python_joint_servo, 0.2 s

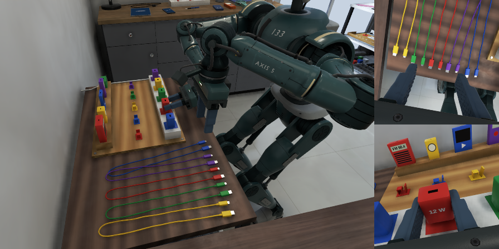R joints 85 14 -121 113 2 -97 -60, 504 -27 66, 97 -1 -26, -1 -100 0, 37. L joints 107 61 -87 99 98 -102 -142, 462 323 234, 10 0 -100, 0 -100 0, 56. Torso joints 286. Base. Camera 633 794 614, -20 -76 -62, -97 25 0
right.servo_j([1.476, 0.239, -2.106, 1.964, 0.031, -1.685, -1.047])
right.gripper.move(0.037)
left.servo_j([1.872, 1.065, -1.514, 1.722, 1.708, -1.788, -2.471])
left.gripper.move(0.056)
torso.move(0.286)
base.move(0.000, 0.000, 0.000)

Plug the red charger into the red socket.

right.servo_j([1.452, 0.235, -2.115, 1.938, 0.025, -1.664, -1.035])
right.gripper.move(0.000)
left.servo_j([1.871, 1.061, -1.515, 1.715, 1.707, -1.788, -2.475])
